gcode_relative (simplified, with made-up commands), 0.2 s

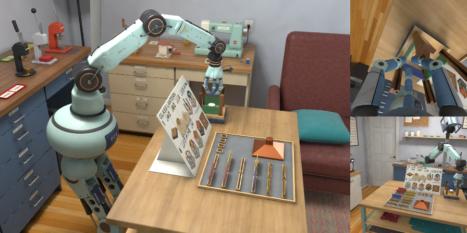R 510 342 978, -1 1 -100, 4 -100 -1, 14, tips 0 -15 147, 13 7 146, -13 8 147. Base. Camera 742 -1400 1780, -21 85 -48, 97 24 0

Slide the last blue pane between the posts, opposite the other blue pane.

G91 G1 X0.3 Y0.0 Z37.5 A0.1 B-0.1 C2.9 S14.2
